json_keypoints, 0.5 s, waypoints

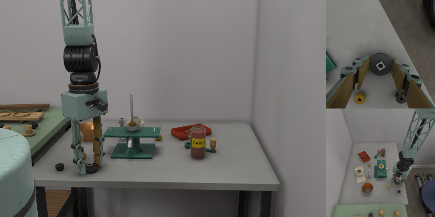R 423 -492 26, 0 0 -100, -11 99 0, 53. Base. Camera -550 45 512, 72 -64 -27, -66 -75 -1
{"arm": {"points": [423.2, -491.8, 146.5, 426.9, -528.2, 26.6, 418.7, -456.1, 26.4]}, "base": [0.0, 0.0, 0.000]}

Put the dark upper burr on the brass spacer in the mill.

{"arm": {"points": [423.0, -491.7, 157.4, 426.2, -523.2, 37.5, 419.2, -461.0, 37.3]}}
